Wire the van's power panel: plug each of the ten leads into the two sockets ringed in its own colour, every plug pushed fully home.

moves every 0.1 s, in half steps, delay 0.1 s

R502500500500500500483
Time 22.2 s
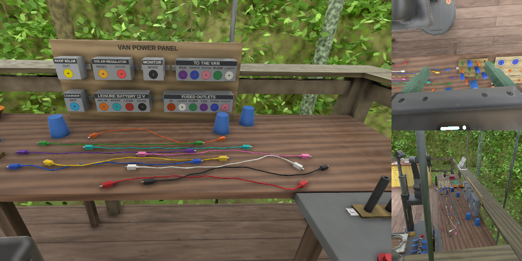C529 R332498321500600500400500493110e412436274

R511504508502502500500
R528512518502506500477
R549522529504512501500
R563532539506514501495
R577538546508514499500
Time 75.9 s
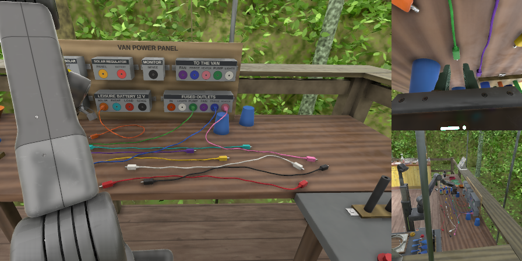C529 R368606424447585499502500400024e424497356

R504498499
hold
hold
hold
R502506498
R502516498
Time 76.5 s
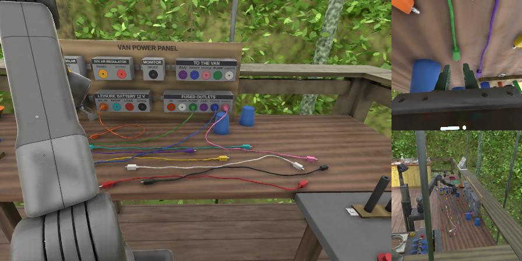C529 R368607424447585499502500400024e424497356

R500528498
R501532496500498500500
R501524496
R502514498
R502508498
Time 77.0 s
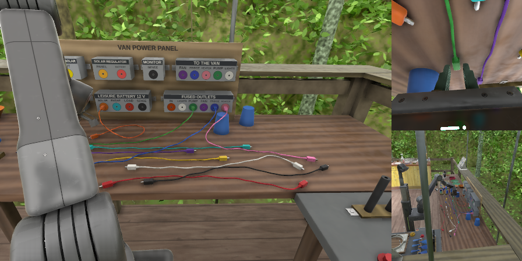C529 R368613424447585498503500400024e422500359

R502506498
R502504500
hold
hold
R502496498502500500476
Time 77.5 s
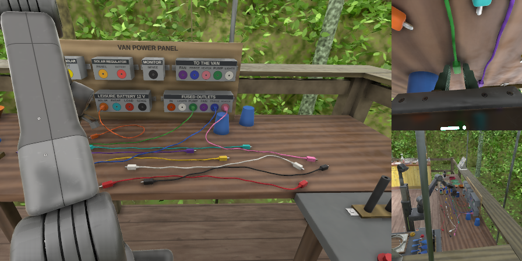C529 R368615424447585498503500400024e422501360

hold
hold
hold
hold
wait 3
R512480500
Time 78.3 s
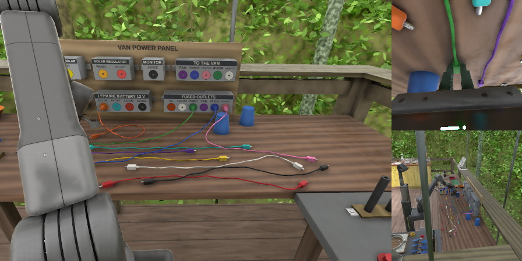C529 R368614424447585499503500400014e422500360

R526462501500502500500
R550450507500508500500
R571448513500516500500
R589448516500524500500
R597448517500528500500
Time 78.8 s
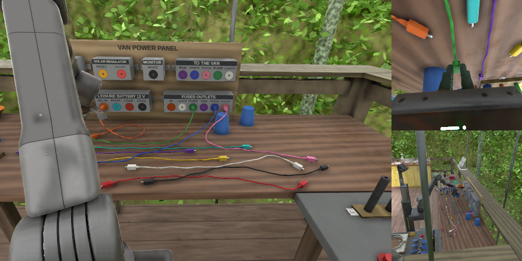C529 R383603427447585505492500400014e432492354

R601452517500528500500
R604454520500528500500
R606458520500530500500
R604458520500530500500
R605460518500528500500
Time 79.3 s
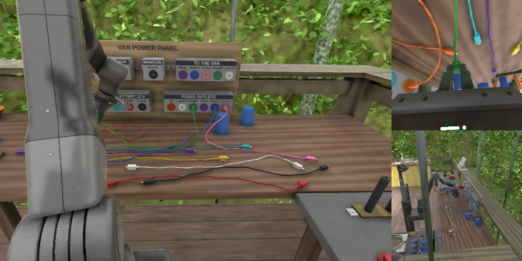C529 R413590433451585520463500407014e446484347

R604460520500528500500
R606460520500530498500
R606460520500530498500
R607462518500530500500
R607464518500528500500
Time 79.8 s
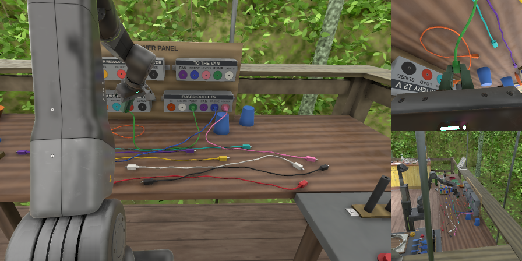C529 R439581438457585531442500419014e457480341

R606464520500528500500
R606462520500530500500
R606462520500530498500
R606464520500530498500
R608466520500530500500
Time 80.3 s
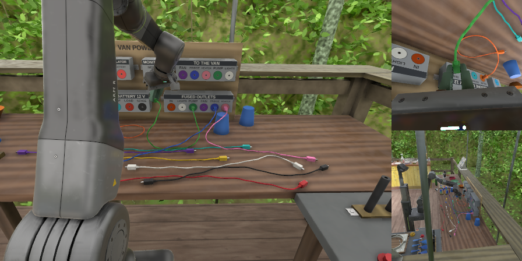C529 R467571443467585541422500437014e465478339

R608466520500528500500
R608464522502528500500
R606464522502530498500
R606466522500530498500
R606466524500530500500
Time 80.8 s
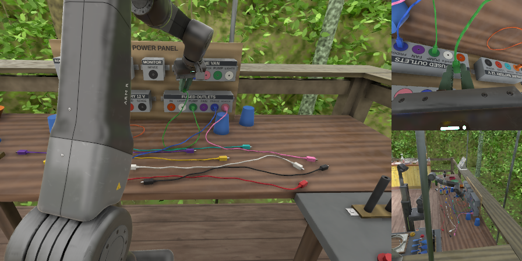C529 R496562450479585549408500460014e473480341

R607468526500530500500
R605468528500530500500
R595472531500528498500
R582476533502528498500
R558486534502526498500
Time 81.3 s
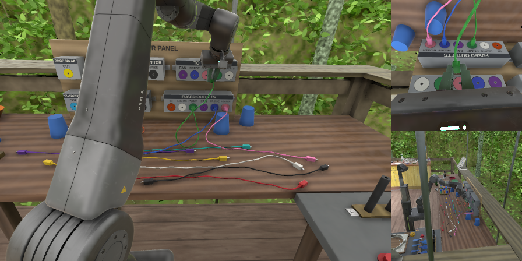C529 R523555458492585553401500486014e481485348

R536494531502522500500
R514498518500512500500
R503498504
hold
hold
hold
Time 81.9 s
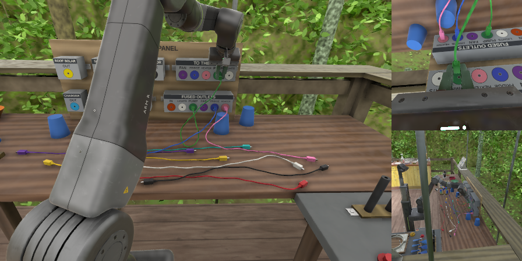C529 R528555463498585553400500496014e483488352

hold
R494498497
hold
R494496497
hold
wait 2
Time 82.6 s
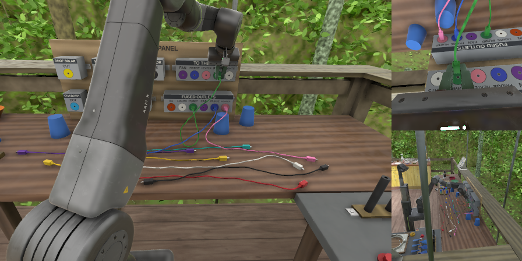C529 R527554463498585553400500496014e482488352

R498500512502500500500
R497500526
R496500530
R497496524
R498496518
R498498516502500498500
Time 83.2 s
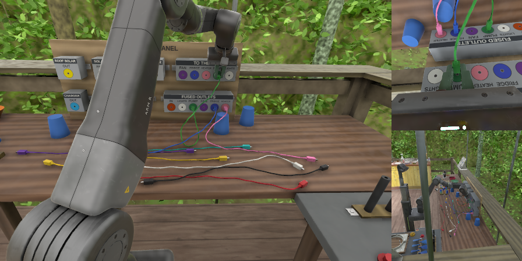C529 R527555469498584554400500496014e483492357

R498498514
R498500516504500501500
R497502522
R497502524506502501500
hold
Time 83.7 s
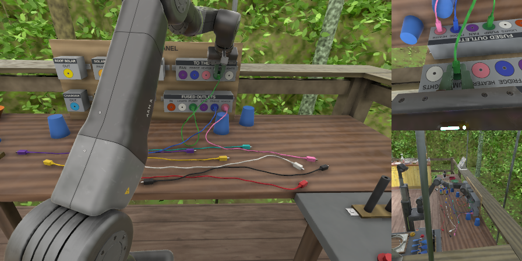C529 R527555471498584554400499496014e484494359

hold
hold
R497500508504500499500
R498498500502500498511
hold
R498498500
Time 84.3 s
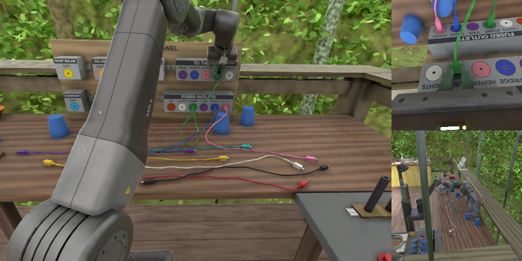C529 R527555471498584554400500497014e483493359

hold
hold
hold
R499494494
R498484486
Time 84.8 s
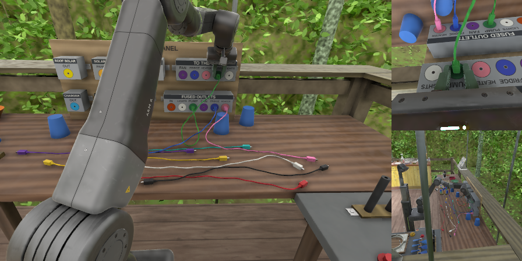C529 R527555472498584554400500497025e483493358

R497472477500498500500
R484466466498488500500
R467470457496478497500
R443488456497470496500
R423508460497464496500
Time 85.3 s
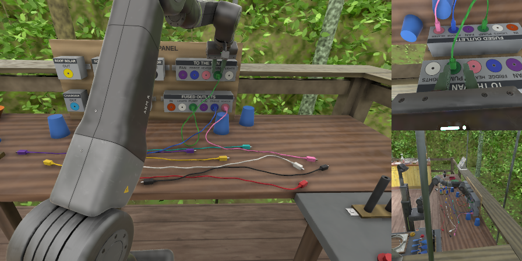C529 R523548464493585553401501486025e481487351

R414520460497462496500
R414524460495462495500
R416524461497462496500
R418526463497462494500
R418528461497462494500
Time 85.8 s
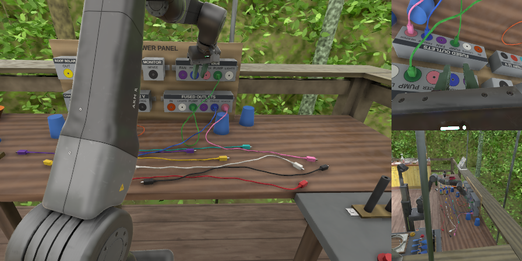C529 R501554454480587546412505453025e474482344

R418528463497460494500
R420528463499462496500
R418528463499462496500
R418530463499462494500
R420530465499462494500
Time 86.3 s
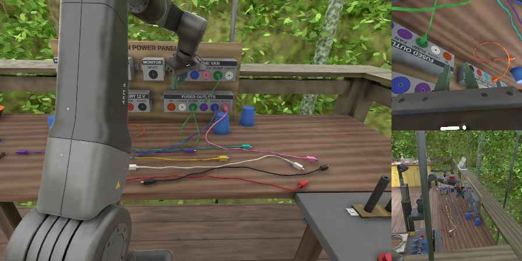C529 R479562445471589535434508425025e467479340

R420530467501462494500
R420530467501462494500
R419532469501462494500
R419532473501462494500
R419534475501464494500
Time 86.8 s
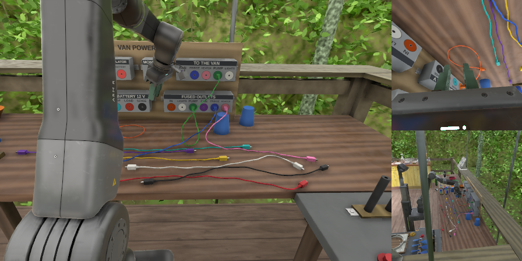C529 R458571437466591524465512407025e461479339

R420532477503464494500
R420534479503462494500
R420534481503462494500
R419536485504462497500
R419536489504464497500
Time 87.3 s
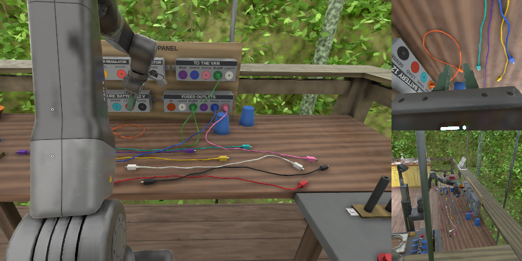C529 R436581432464592514499515401025e453481343

R420536493504464497500
R420536497504462497500
R421538502504462497500
R422538508506464497500
R426542512506464497500
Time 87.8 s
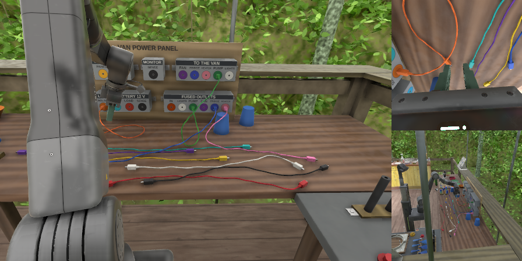C529 R414591432465593505534518408025e442487351

R429542517506464499500
R437542520506462499500
R449540519506464499500
R466536516506468499500
R481530510504474501500
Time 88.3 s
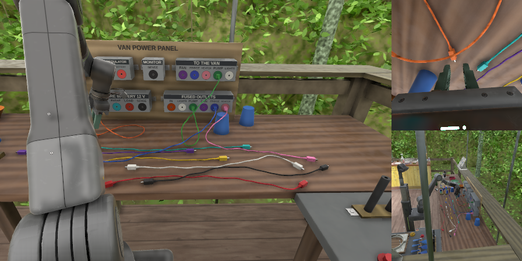C529 R398603437466594498563521425025e432497361

R494516503502486500500
R500504500502496500500
hold
hold
R502498498500500500500
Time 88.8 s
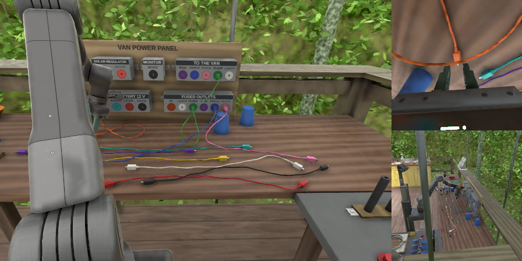C529 R396606438466594497569523432025e431499363

hold
R502502500
R502512502500498500500
R499522504500496500500
R499530506500494500500
R499528504
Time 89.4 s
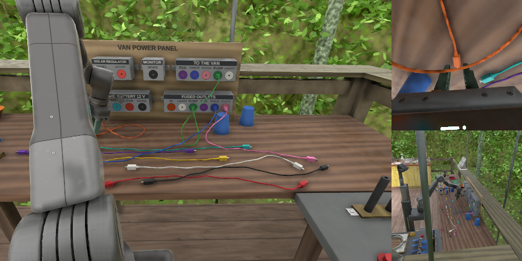C529 R396610439467594496571522434025e431502366

R500520502
R500510500
R500506500
R500506500
hold
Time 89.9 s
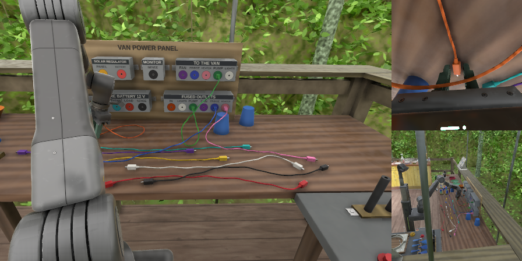C529 R395614439467594496572522434025e430504367

hold
R500498498500500500476
hold
hold
hold
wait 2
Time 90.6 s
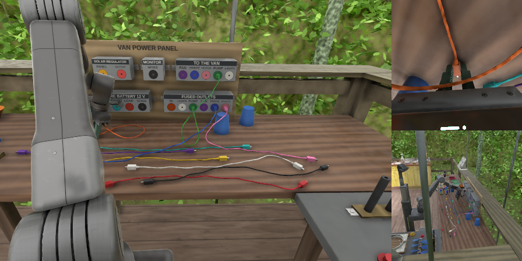C529 R395614439467594496572522434014e430504367

hold
hold
R503492496
R503482494500502500500
R504470488500512500500
R504466482498522500500
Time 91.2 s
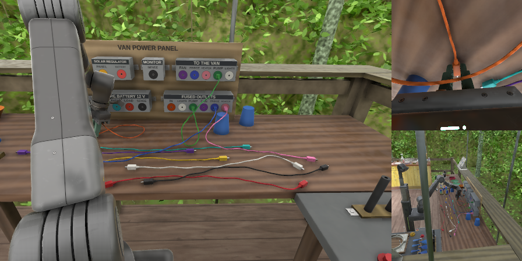C529 R395611438467594496569522431014e430502365

R509462479498530498500
R511462477496536497500
R513462478496538499500
R513462478496538499500
R515462478496538499500
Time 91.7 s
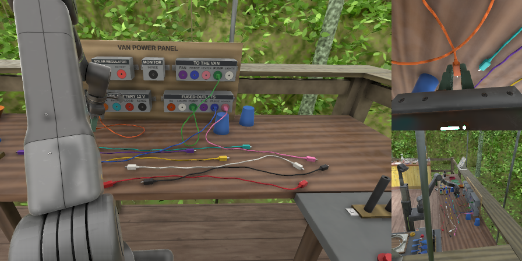C529 R398602433468595504544519412014e433492356

R517462480496538499500
R518460484496538499500
R520458488496538499500
R521458493496538499500
R521458497496538499500
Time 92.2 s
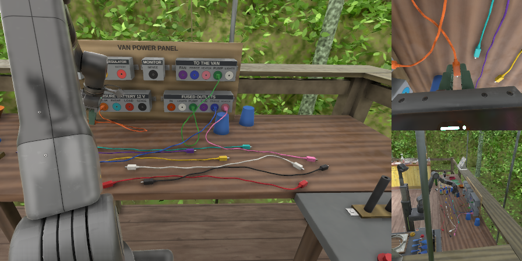C529 R403590430471595513507515401014e437485346

R520458501496538501500
R522460503496538501500
R523460509498538502500
R521460513498538502500
R520460515498538502500
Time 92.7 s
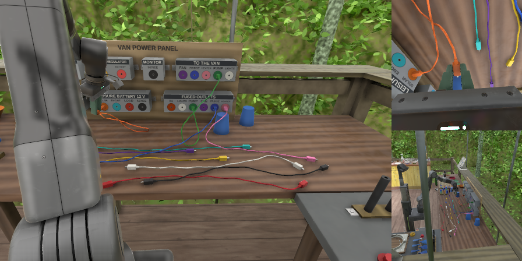C529 R408581432475595519475512404014e440481340

R520462517496538501500
R519462521498540502500
R519464523498540502500
R521464525498538502500
R521464525497538504500
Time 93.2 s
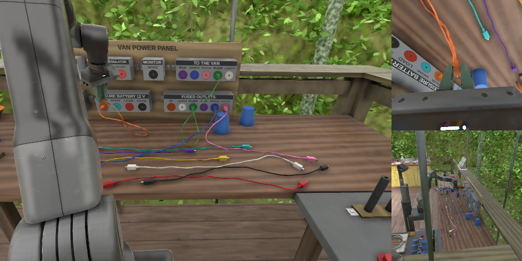C529 R413571438481595524443509419014e442480339

R519466527499538504500
R519466527499538504500
R519468527497538504500
R518468529499538504500
R518470529500538502500
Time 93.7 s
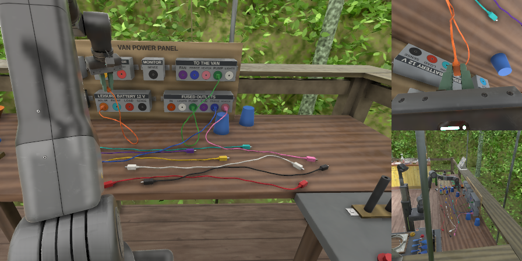C529 R418563445487595528418505444014e442481341

R518472531499538504500
R518472533499538504500
R518474533499540504500
R514480532499540504500
R512486532501538504500
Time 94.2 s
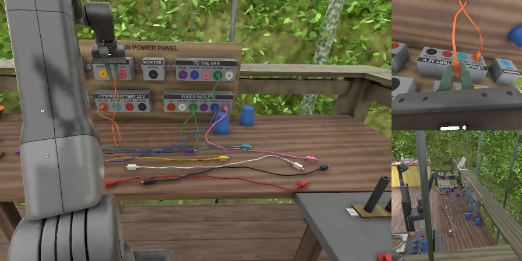C529 R423556455495595531402501480014e441484346

R509492525502532502500
R504498517502526502500
R501498508502516502500
hold
hold
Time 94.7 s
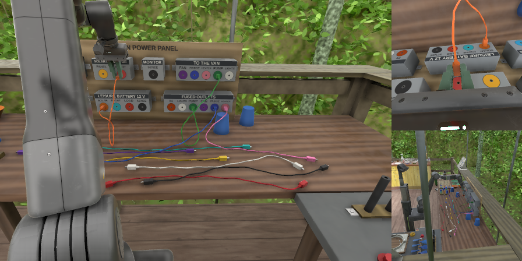C529 R423555459499595532400500496014e440486350

hold
hold
hold
R504500499
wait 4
R500498512
R499498526
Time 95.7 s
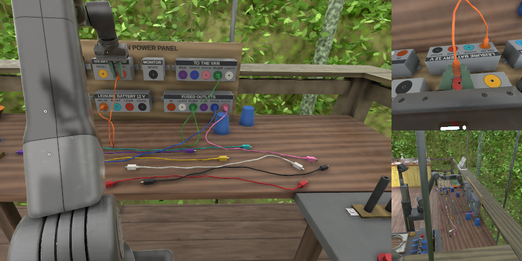C529 R424556459499595532400500496014e440487350

R498500530
R499498522
R502498516500500500500
R502498514
R501500520
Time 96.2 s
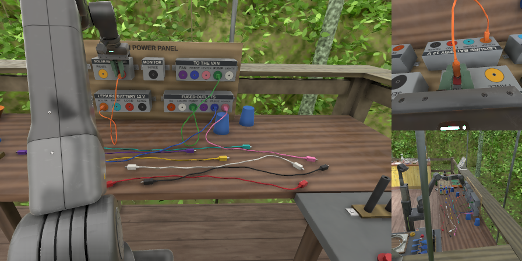C529 R423556465499595531400500496014e439491356

R501502524
R501504520
R502504518506500501500
hold
hold
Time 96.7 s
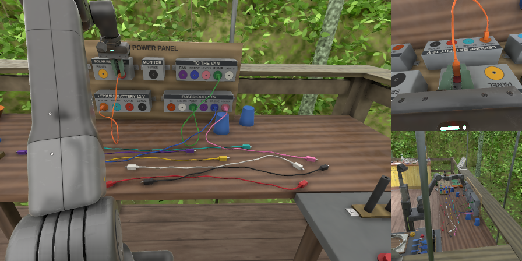C529 R423555466499595530400500496014e438493358

R503502504
R503500492
R503502490
R503504492
R504504497498502500500
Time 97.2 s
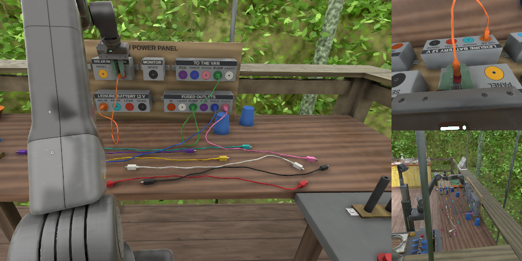C529 R423555466498594533400500496014e439491355

R504504503
R503504508
R502504514
hold
hold
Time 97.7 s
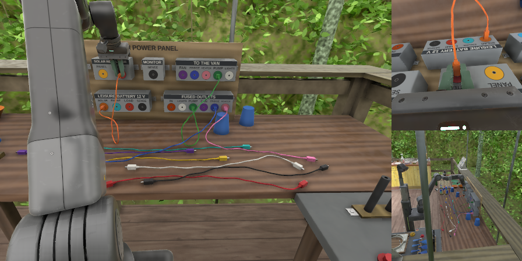C529 R423555466499595531400500496014e438493357

hold
R504502503
R503498492
R503498490
hold
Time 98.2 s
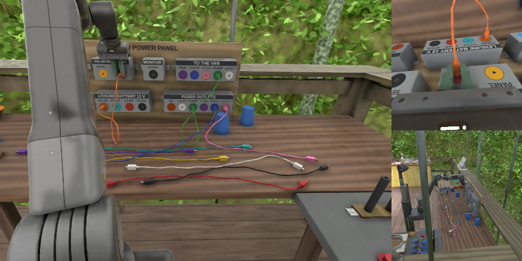C529 R423555466498595532400499496014e439491356

R504498497
R504498501
R503498508
R502498512
R502498514
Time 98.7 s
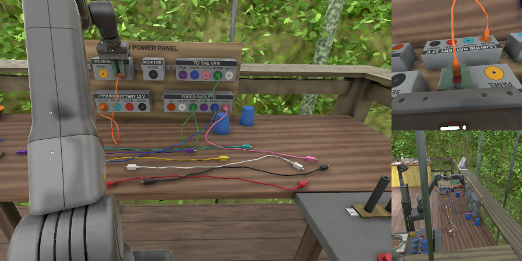C529 R423555466499595530400500496014e438492357

hold
hold
R504498503
R503500492
R503504490
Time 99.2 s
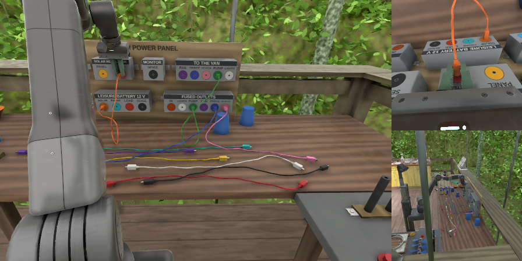C529 R423555466498595532400500496014e439491356

R503510492
R504512497
R504512503
R503512508
R502512514
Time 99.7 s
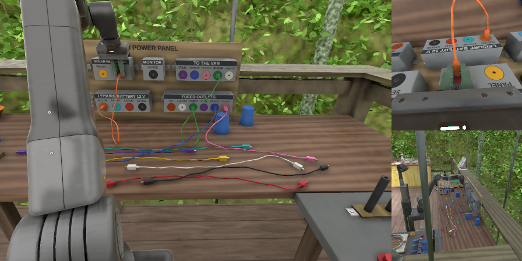C529 R423555466498594533400500496014e439491356

hold
hold
R504506503
R503500492
R503494490
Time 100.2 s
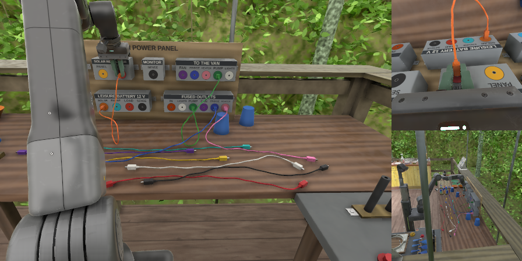C529 R423555466498595532400499496014e439491356

R503492492
R504490497
R504490501
R503490508
R502492512
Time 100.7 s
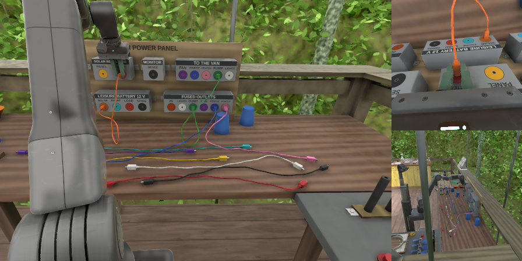C529 R423555466499595530400500496014e439492357

R504492515
hold
hold
R502492512
R503492510
R504494501
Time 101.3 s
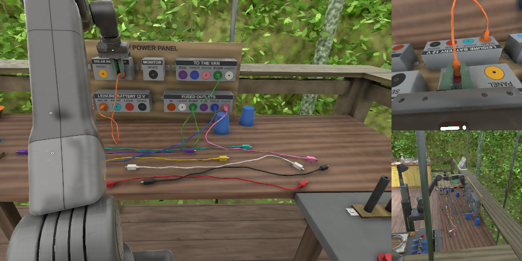C529 R423555466499596529400500496014e438493358

R503500492
R503508490
R503516490
R505518495
R504518501
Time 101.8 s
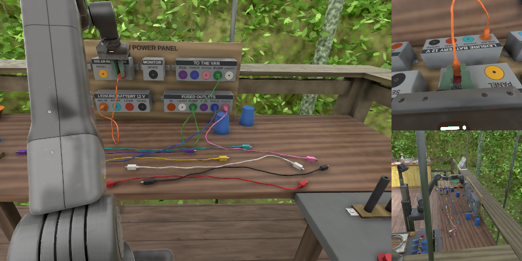C529 R423555466498594534400499496014e439490355

R503518506
R502518512
R502518512
hold
hold
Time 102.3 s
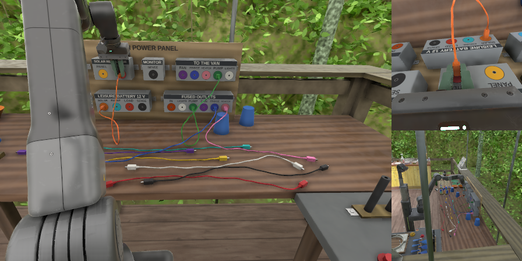C529 R423555466498595532400500496014e439492357

R503516504
R504512497
R504510488
R505506480
R504504472496500497500
R504500466
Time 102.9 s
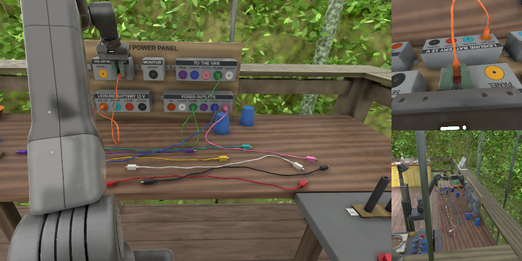C529 R423556466498594534400499496014e439490354

R505500464
hold
hold
hold
hold
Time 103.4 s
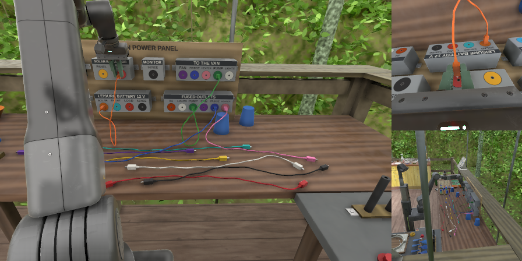C529 R423555461499595532400500496014e440488352

hold
R502498498
R502498500
hold
hold
